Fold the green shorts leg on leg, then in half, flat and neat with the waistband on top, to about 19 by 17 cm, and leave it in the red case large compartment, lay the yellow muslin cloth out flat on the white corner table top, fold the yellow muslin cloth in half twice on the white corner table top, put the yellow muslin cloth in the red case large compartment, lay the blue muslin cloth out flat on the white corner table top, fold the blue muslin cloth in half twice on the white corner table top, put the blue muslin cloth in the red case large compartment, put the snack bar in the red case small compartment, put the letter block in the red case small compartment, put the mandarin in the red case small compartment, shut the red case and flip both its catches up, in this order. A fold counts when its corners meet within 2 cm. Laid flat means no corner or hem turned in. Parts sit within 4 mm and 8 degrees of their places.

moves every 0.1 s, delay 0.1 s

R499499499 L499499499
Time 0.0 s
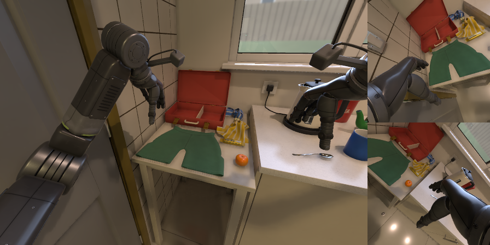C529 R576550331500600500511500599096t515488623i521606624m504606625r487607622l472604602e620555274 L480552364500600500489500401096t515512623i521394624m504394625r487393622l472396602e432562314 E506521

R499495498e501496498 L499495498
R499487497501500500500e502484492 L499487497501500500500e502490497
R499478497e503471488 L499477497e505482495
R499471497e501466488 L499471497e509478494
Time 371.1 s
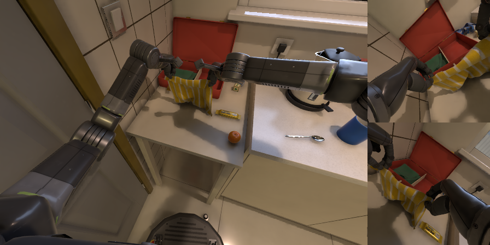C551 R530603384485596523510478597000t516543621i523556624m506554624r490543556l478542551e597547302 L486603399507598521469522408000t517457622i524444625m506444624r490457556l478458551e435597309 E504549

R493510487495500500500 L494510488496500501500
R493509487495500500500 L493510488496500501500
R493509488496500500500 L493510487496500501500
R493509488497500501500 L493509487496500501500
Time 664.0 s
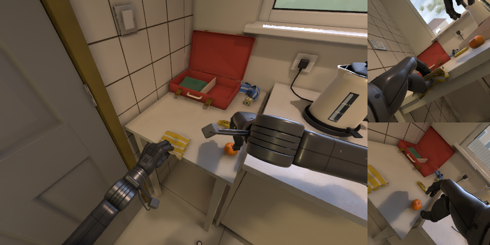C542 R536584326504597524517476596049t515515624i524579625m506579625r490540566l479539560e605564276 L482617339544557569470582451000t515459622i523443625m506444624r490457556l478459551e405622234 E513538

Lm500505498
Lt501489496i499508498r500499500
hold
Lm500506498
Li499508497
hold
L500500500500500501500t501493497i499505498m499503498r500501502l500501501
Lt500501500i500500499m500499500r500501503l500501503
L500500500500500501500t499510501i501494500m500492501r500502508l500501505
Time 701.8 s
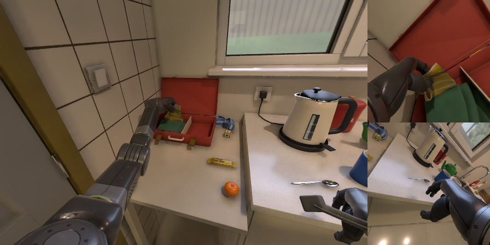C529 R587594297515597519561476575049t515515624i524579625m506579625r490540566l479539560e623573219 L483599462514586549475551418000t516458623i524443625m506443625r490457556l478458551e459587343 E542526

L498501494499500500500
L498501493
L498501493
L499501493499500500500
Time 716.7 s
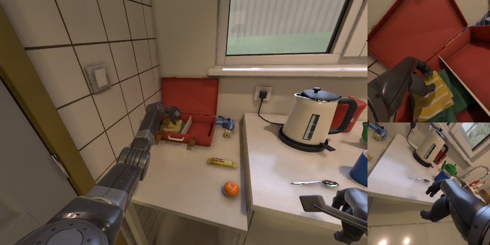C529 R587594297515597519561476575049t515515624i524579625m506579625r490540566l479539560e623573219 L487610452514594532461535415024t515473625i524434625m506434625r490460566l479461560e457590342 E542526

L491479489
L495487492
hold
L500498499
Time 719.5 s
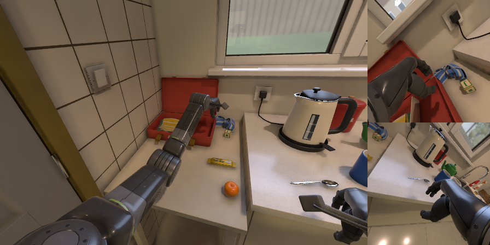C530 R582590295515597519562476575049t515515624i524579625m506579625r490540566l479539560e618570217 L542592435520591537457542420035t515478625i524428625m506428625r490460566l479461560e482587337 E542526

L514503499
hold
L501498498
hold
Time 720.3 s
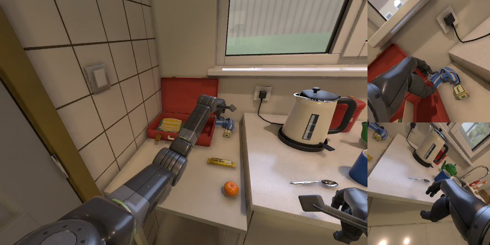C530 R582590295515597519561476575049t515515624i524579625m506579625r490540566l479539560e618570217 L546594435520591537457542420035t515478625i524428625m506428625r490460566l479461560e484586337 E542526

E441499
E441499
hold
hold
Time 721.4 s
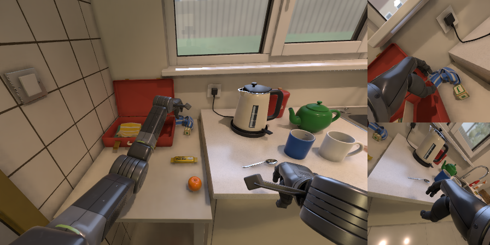C531 R561593314510597522540476588049t515515624i524579625m506579625r490540566l479539560e615572248 L490596440510591541479542412035t515478625i524428625m506428625r490460566l479461560e456589329 E527526

L492498498500499499500 B500500495
L488499498 B500500493
L482499498500498500500 B500500490
L478499497500497501500 B500500487
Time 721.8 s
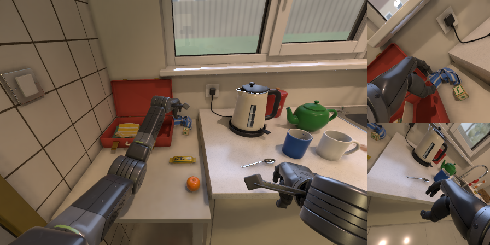C531 R561593313510597522541476588049t515515624i524579625m506579625r490540566l479539560e616572246 L488596440511591541479542412035t515478625i524428625m506428625r490460566l479461560e454590329 E527526

L475498496500496500500 B500500484
L472498496500496500500 B500500482
L469499496501496500500 B501501480
L466498495501495500500 B501501480
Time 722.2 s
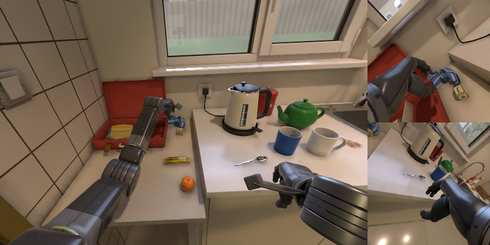C531 R562590312510597522541476588049t515515624i524579625m506579625r490540566l479539560e616569245 L479593438508591541484542411035t515478625i524428625m506428625r490460566l479461560e449590328 E527526

L464499494500495500500 B500500478
L463498493500495500500 B500500477
L464498491500495500500 B500500477
L464498491500495500500 B500500477
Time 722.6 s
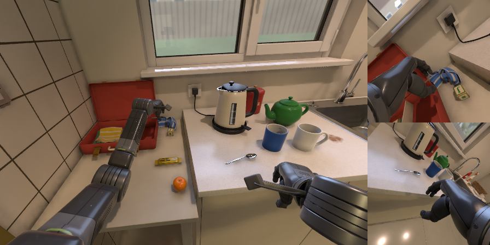C531 R563590312510597522541476588049t515515624i524579625m506579625r490540566l479539560e616569244 L464593436506590543490543410035t515478625i524428625m506428625r490460566l479461560e441593325 E527526

L465499492500495500500 B500500478
L467498492500496500500 B501500479
L468499491499496501500 B501500480
L471498491500496501500 B500500481
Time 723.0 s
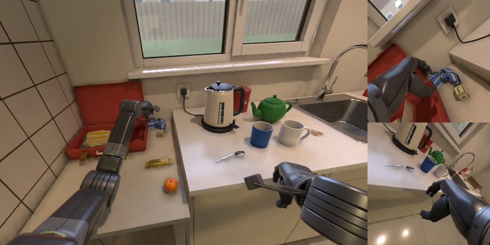C531 R561595311510597522540476588049t515515624i524579625m506579625r490540566l479539560e615575244 L447599432503590543497543410035t515478625i524428625m506428625r490460566l479461560e432600320 E527526

L474498491500496500500 B500500483
L477498492500497500500 B500500485
L481498493500497500500 B500500488
L486499495 B500500491
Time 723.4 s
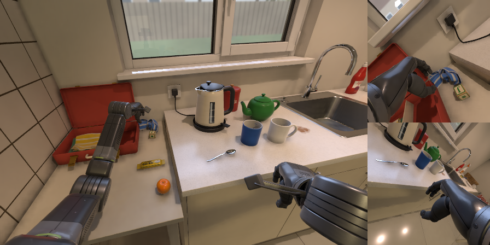C530 R561594309510597522540476588049t515515624i524579625m506579625r490540566l479539560e616574243 L437598427500591542501542409035t515478625i524428625m506428625r490460566l479461560e427601316 E527526

L490498496 B500500493
L495498497500499500500
hold
hold
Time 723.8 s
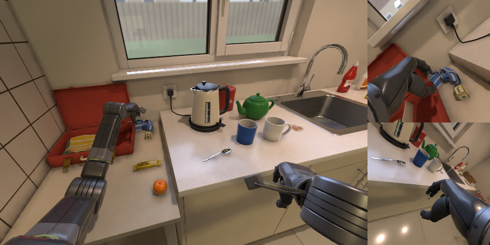C530 R560594310510597522539476589049t515515624i524579625m506579625r490540566l479539560e615574244 L431598425499591542504542410035t515478625i524428625m506428625r490460566l479461560e424601314 E527526

hold
L502501501502500500500
L504504505504501500500
L506508509507501500500
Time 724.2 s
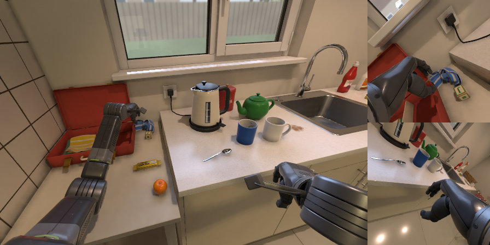C530 R560594310510597522539476589049t515515624i524579625m506579625r490540566l479539560e615574244 L432599426499590545503545411035t515478625i524428625m506428625r490460566l479461560e424602314 E527526

L508511513510502501500
L509513514512502501500
L509512514511502501500
L508510511509501500500
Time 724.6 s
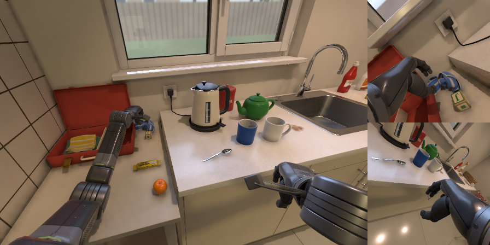C530 R560594310510597522539476589049t515515624i524579625m506579625r490540566l479539560e615574244 L435604433500582557501557418035t515478625i524428625m506428625r490460566l479461560e427606313 E527526

L506506508507501500500
L503502503
L501500500
hold
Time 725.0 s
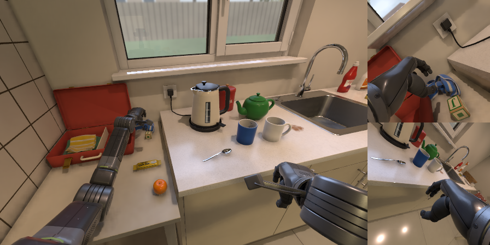C530 R560594310510597522539476589049t515515624i524579625m506579625r490540566l479539560e615574244 L436606435500579561500561421035t515478625i524428625m506428625r490460566l479461560e428607312 E527526

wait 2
E508500
E528501
E551501
E562501
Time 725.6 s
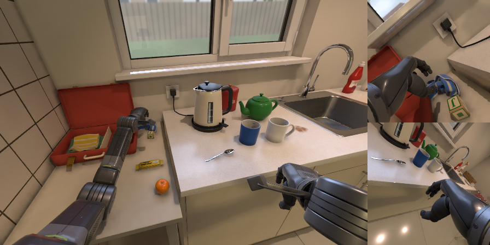C530 R561594309510597522541476588049t515515624i524579625m506579625r490540566l479539560e616574242 L440606436501579561499561421035t515478625i524428625m506428625r490460566l479461560e430607313 E531526

E550500
hold
hold
hold
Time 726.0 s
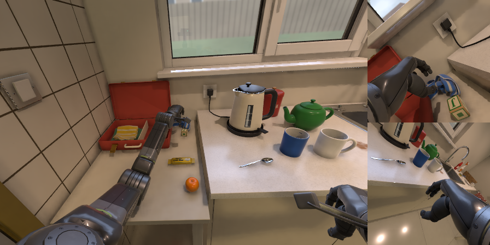C530 R582593297514597519559476577049t515515624i524579625m506579625r490540566l479539560e620573221 L490604448514579560482561423035t515478625i524428625m506428625r490460566l479461560e454605330 E542526

hold
hold
hold
L502499501t500499500i500501500m500501500
L503499503501499500500t500496500
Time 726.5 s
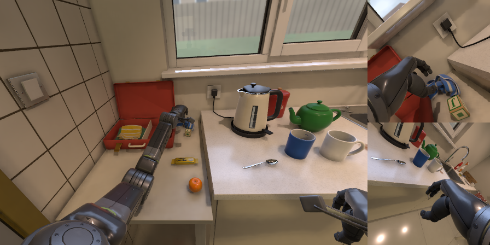C530 R583593295515597519561476576049t515515624i524579625m506579625r490540566l479539560e620573218 L496605449516579559480561424035t515478625i524428625m506428625r490460566l479461560e457605332 E542526

L505500505t501491498i500503499m500503499r500500498l500500498
L505501507502499500500t500500499i500501500m500501500r500501500l500499500
L506502509502499500500t500503500r500500501l500500501
L506502509502498499500r500500501l500500501
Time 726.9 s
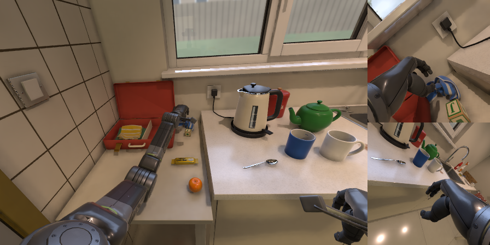C530 R583593295515597519561476576049t515515624i524579625m506579625r490540566l479539560e620573218 L498606452515578561481563425030t515475624i524430625m506430625r490460566l479461559e460603333 E542526

L506503509
L506503509502498500500
L505502510
L505503510
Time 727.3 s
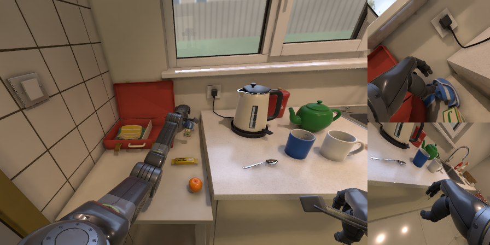C530 R583593295515597519561476576049t515515624i524579625m506579625r490540566l479539560e620573218 L500608457514577563483564425032t515477624i524430625m506430625r490460566l478461560e465600335 E542526

L504502511
L504503511
L503502510
L502501509
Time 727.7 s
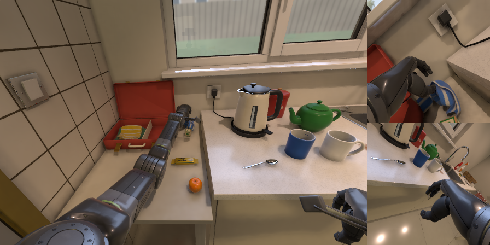C530 R583593295515597519561476576049t515515624i524579625m506579625r490540566l479539560e620573218 L502609462514576563483564425032t515477624i524430625m506430625r490460566l478461560e469592338 E542526

L502499507
L501498505
hold
hold
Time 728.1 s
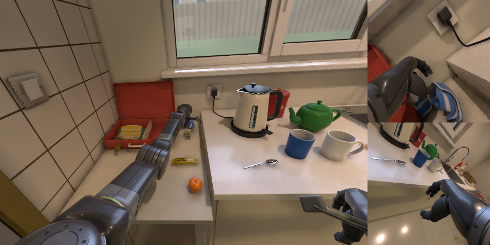C530 R583593295515597519561476576049t515515624i524579625m506579625r490540566l479539560e620573218 L502610464514576563483565426032t515477624i524430625m506430625r490460566l478461560e471586341 E542526

hold
L499498498t500498500i500502500m500502500
L499498498499501499500t500496500
L500499497t500498500
L500499497500500500500t500496500i500505500m500505500
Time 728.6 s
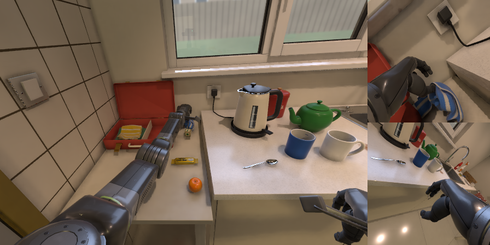C530 R583593295515597519561476576049t515515624i524579625m506579625r490540566l479539560e620573218 L502610464515577562483564425027t515474624i524432625m506432625r490460566l478461560e471586341 E542526

L500499496
L500499496t500496500i500505500m500505500
Lt500497500i500505500m500505500
L500499497t500497500i500505500m500505500
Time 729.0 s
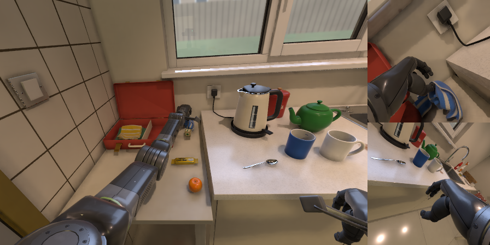C530 R583593295515597519561476576049t515515624i524579625m506579625r490540566l479539560e620573218 L502611464514577562483564425017t515470624i524438625m506438625r490460566l478461560e470588340 E542526

L500499496t500497500i500505500m500505500
Lt500496500i500505500m500505500
L500499497t500496500i500505500m500505500
Lt500496500i500505500m500505500
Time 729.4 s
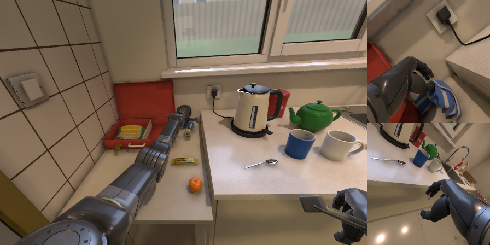C530 R583593295515597519561476576049t515515624i524579625m506579625r490540566l479539560e620573218 L502611463514577562483564425006t515466624i524444626m506444625r490460566l478461560e470589340 E542526

Lt500496500i500506500m500505500
Lt499496500i500506500m500505500
Lt499496500i500506499m500505500
Lt500495500m500505500
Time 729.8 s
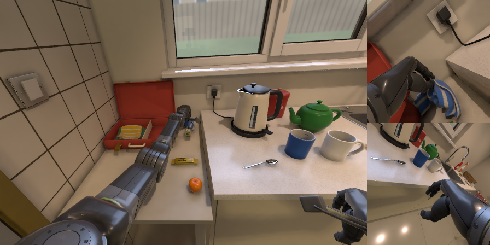C530 R583593295515597519561476576049t515515624i524579625m506579625r490540566l479539560e620573218 L502611463514577562483564425000t515463625i524451625m506450626r490460566l478461560e470589339 E542526

Lt500494500
Lm500503498
Lt501489496i498505498m499506496r500500499l501500499
Lt502483494i497509497m498510495r500500497l501500497
Lt502479492i496511496m498512494
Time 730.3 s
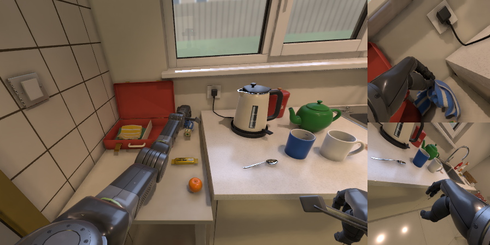C530 R583593295515597519561476576049t515515624i524579625m506579625r490540566l479539560e620573218 L502611463514577562483564425000t515462625i525451625m507450626r490460566l479461559e470589339 E542526

Lr500500497l501500497
Lr500500497
Lr500500497l500500498
Lt504480492r500500497l500500498
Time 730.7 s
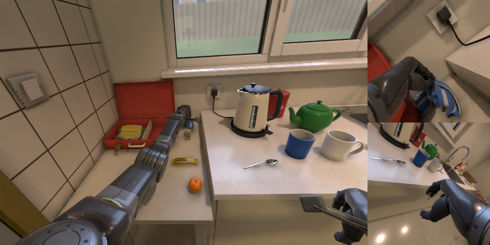C530 R583593295515597519561476576049t515515624i524579625m506579625r490540566l479539560e620573218 L502611463514577562483564425000t513461625i525454624m504452626r490460562l479461556e470589339 E542526

Lr500500497l500500498
Lr500499497l500499498
Ll500499498
L500495498
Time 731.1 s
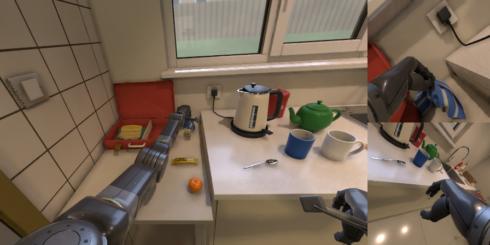C530 R583593295515597519561476576049t515515624i524579625m506579625r490540566l479539560e620573218 L502611463514577562483564425000t513461625i525454624m504452626r490460558l479460553e470589339 E542526

L499491497r500499499l500499499
L499486496499500500500l500499499
L498482495498500500500r499499499
L498479494498500500500r499499499l500499499
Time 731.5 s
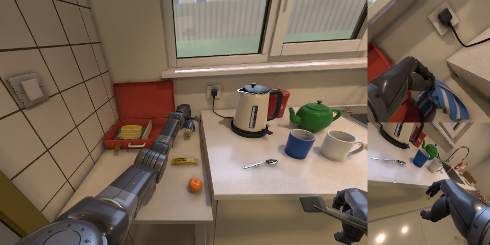C530 R583593295515597519561476576049t515515624i524579625m506579625r490540566l479539560e620573218 L502607462515577562483563425000t513461625i525454624m504452626r490459557l478459551e469590339 E542526

L498479494498500501500r500498499
L499479494498500501500
L499478493498500501500r500499500
L499478492498500500500
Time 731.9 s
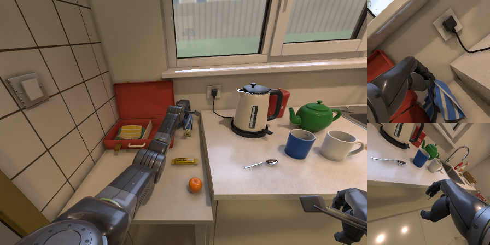C530 R583593295515597519561476576049t515515624i524579625m506579625r490540566l479539560e620573218 L501600461514579559482561423000t513461625i525454624m504452626r490457556l478458551e468590339 E542526

L498479492497500500500
L498479492497500501500
L499479491497500501500
L500483491
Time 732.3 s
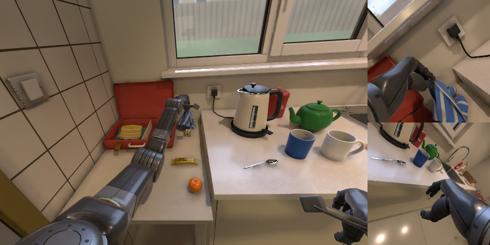C530 R583593295515597519561476576049t515515624i524579625m506579625r490540566l479539560e620573218 L500592458513582556482558420000t513461625i525454624m504452626r490457556l478458551e466589340 E542526

L500487493498500500500
L499492496
hold
hold
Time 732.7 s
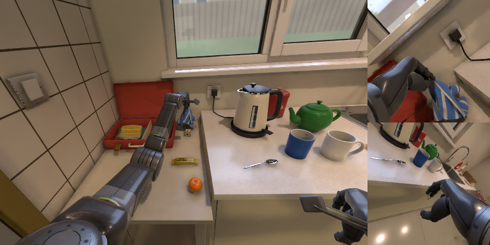C530 R583593295515597519561476576049t515515624i524579625m506579625r490540566l479539560e620573218 L500588456513583554482556419000t513461625i525454624m504452626r490457556l478458551e466588340 E542526

hold
hold
hold
hold
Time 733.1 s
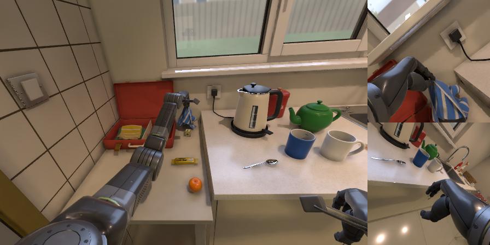C530 R583593295515597519561476576049t515515624i524579625m506579625r490540566l479539560e620573218 L500588456513583554482556419000t513461625i525454624m504452626r490457556l478458551e466588340 E542526

hold
hold
hold
hold
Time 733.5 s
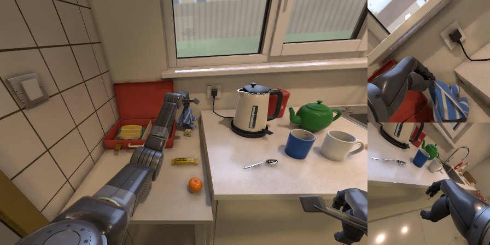C530 R583593295515597519561476576049t515515624i524579625m506579625r490540566l479539560e620573218 L500588456513583554482556419000t513461625i525454624m504452626r490457556l478458551e466588340 E542526

hold
hold
hold
hold
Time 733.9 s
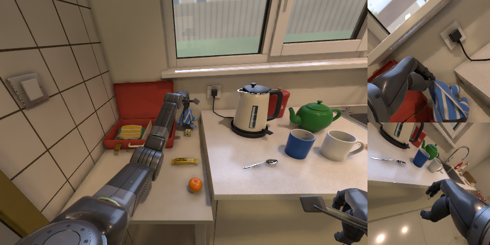C530 R583593295515597519561476576049t515515624i524579625m506579625r490540566l479539560e620573218 L500588456513583554482556419000t513461625i525454624m504452626r490457556l478458551e466588340 E542526

hold
hold
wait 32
L500494497
L500489495
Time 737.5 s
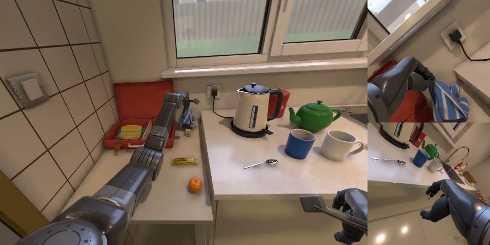C530 R583593295515597519561476576049t515515624i524579625m506579625r490540566l479539560e620573218 L500588456513583554482556419000t513461625i525454624m504452626r490457556l478458551e466588340 E542526

L499483494500500501500
L498479492499501501500
L498475491
L498474490498500500500
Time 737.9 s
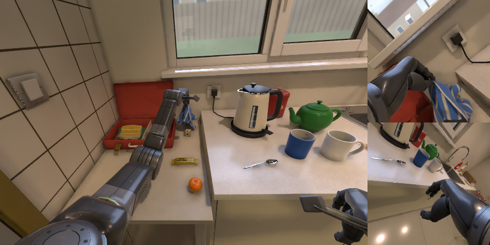C530 R583593295515597519561476576049t515515624i524579625m506579625r490540566l479539560e620573218 L500581454513583554481555419000t513461625i525454624m504452626r490457556l478458551e465587341 E542526

L499474490
L499474489499500501500
L499474489499501501500
L499473489
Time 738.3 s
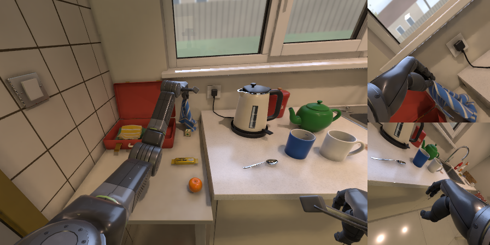C530 R583593295515597519561476576049t515515624i524579625m506579625r490540566l479539560e620573218 L499572450512584552481554418000t513461625i525454624m504452626r490457556l478458551e465584342 E542526

L499473488499501500500
L500473487498501501500
L500472487
L500473487499501500500
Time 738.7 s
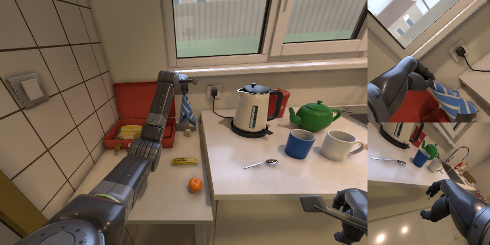C530 R583593295515597519561476576049t515515624i524579625m506579625r490540566l479539560e620573218 L499562446512586550479552417000t513461625i525454624m504452626r490457556l478458551e466579343 E542526

L499476486499502500500
L500479485
L500482483499502500500
L501485482
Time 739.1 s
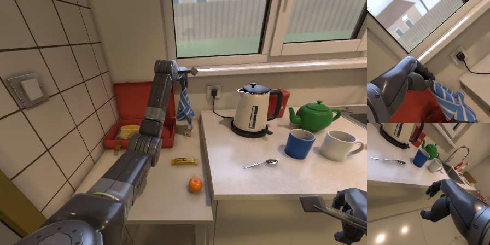C530 R583593295515597519561476576049t515515624i524579625m506579625r490540566l479539560e620573218 L499553441513586549478551417000t513461625i525454624m504452626r490457556l478458551e466577344 E542526

L500487480498502501500
L501488479
L501488477499502500500
L502489475499502500500
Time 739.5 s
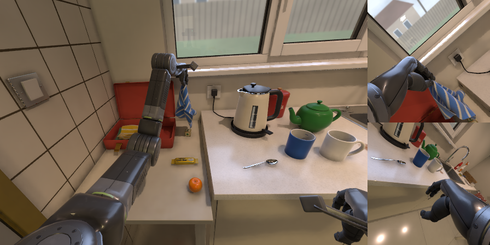C530 R583593295515597519561476576049t515515624i524579625m506579625r490540566l479539560e620573218 L499548433513587547475549417000t513461625i525454624m504452626r490457556l478458551e465577344 E542526

L502491473499502500500
L502492472499502500500
L502493472499502500500
L502494474499502501500
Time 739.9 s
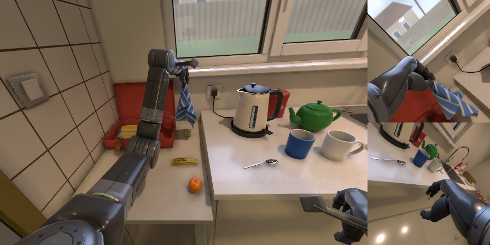C530 R583593295515597519561476576049t515515624i524579625m506579625r490540566l479539560e620573218 L500545421515587546473548417000t513461625i525454624m504452626r490457556l478458551e464580343 E542526

L502496478499502501500
L502498483
L501499490499501500500
hold
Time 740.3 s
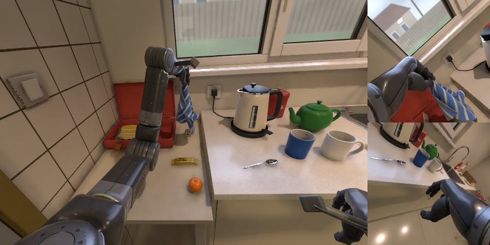C530 R583593295515597519561476576049t515515624i524579625m506579625r490540566l479539560e620573218 L501544415515588545471548417000t513461625i525454624m504452626r490457556l478458551e464581343 E542526

L500498498
hold
hold
hold
